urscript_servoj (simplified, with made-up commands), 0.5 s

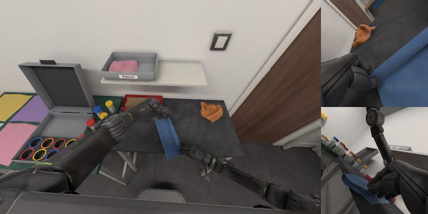R joints 10 45 -64 79 6 44 23, 361 -105 22, 34 69 -64, 28 57 77, 0, tips 13 39 105, 19 45 106, 3 41 107, -11 38 102, -23 40 92. L joints 53 1 -69 29 -85 42 112, 586 -16 22, 2 -5 -100, -32 95 -5, 0, tips 12 -37 105, 18 -46 107, 3 -45 106, -10 -42 102, -24 -44 92. Torso joints 845. Base. Camera 130 3 709, 63 4 -78, 6 -100 0
right: servoj([0.1754, 0.7813, -1.1249, 1.3801, 0.0988, 0.7702, 0.4066])
right: rq_move(255)
right: set_thumb([0.013, 0.039, 0.105])
right: set_index([0.019, 0.045, 0.106])
right: set_middle([0.003, 0.041, 0.107])
right: set_ring([-0.011, 0.038, 0.102])
right: set_little([-0.023, 0.040, 0.092])
left: servoj([0.9180, 0.0237, -1.2020, 0.5016, -1.4757, 0.7412, 1.9478])
left: rq_move(255)
left: set_thumb([0.012, -0.037, 0.105])
left: set_index([0.018, -0.046, 0.107])
left: set_middle([0.003, -0.045, 0.106])
left: set_ring([-0.010, -0.042, 0.102])
left: set_little([-0.024, -0.044, 0.092])
set_torso([0.845])
set_base([0.000, 0.000, 0.0000])

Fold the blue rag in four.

right: servoj([0.1685, 0.8088, -1.1178, 1.4257, 0.1045, 0.7511, 0.4087])
right: rq_move(244)
right: set_thumb([0.013, 0.031, 0.104])
right: set_index([0.017, 0.046, 0.105])
right: set_middle([0.003, 0.048, 0.105])
right: set_ring([-0.011, 0.047, 0.102])
right: set_little([-0.023, 0.048, 0.092])
left: servoj([0.9414, -0.0493, -1.1830, 0.3859, -1.4540, 0.7484, 1.8914])
left: rq_move(215)
left: set_thumb([0.013, -0.027, 0.104])
left: set_index([0.018, -0.052, 0.104])
left: set_middle([0.003, -0.051, 0.105])
left: set_ring([-0.010, -0.052, 0.102])
left: set_little([-0.023, -0.053, 0.092])
set_base([0.000, 0.000, -0.0001])
